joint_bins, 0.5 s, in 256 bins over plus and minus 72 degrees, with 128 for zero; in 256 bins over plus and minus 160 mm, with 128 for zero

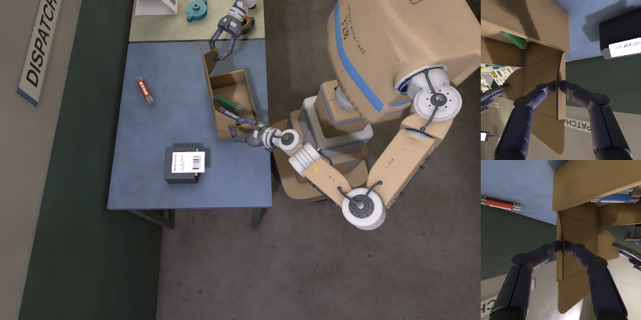R joints 74 63 -104 112 -1 -9 -15, 491 -204 158, 64 62 -45, -69 72 0, 0, tips 0 -6 144, 0 7 146. L joints 71 45 -99 113 -3 -29 -11, 491 84 158, 64 -61 -46, 69 72 0, 0, tips 0 5 144, 0 -8 146. Torso joints 540. Base. Camera 539 528 1101, -5 -32 -95, -97 22 -3

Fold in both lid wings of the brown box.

115 115 126 146 151 76 123 0 128 128 129 128 127 128 117 107 124 134 157 78 117 0 128 128 129 128 129 127 128 128 128 128
